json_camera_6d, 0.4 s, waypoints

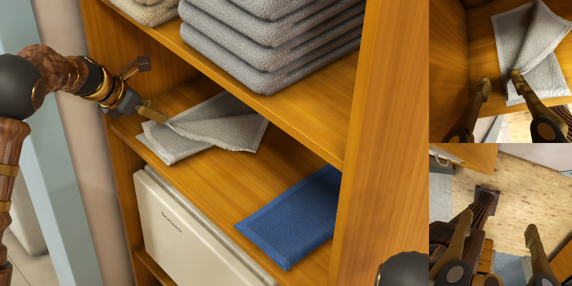R 198 294 759, 4 74 67, 63 50 -59, 100. L -130 -65 1334, 53 27 80, 64 49 -59, 40. Camera 2137, -4 -74 -68
{"right": {"position": [0.198, 0.294, 0.759], "rotation": [0.774, -0.448, 0.449, 0.633, 0.504, -0.588], "gripper": 0.100}, "left": {"position": [-0.130, -0.065, 1.334], "rotation": [0.553, -0.828, -0.090, 0.639, 0.491, -0.592], "gripper": 0.040}}

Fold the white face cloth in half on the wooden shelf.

{"right": {"position": [0.199, 0.294, 0.759], "rotation": [0.774, -0.448, 0.448, 0.632, 0.505, -0.587], "gripper": 0.100}, "left": {"position": [-0.064, -0.059, 1.271], "rotation": [0.614, -0.768, -0.183, 0.505, 0.561, -0.656], "gripper": 0.040}}
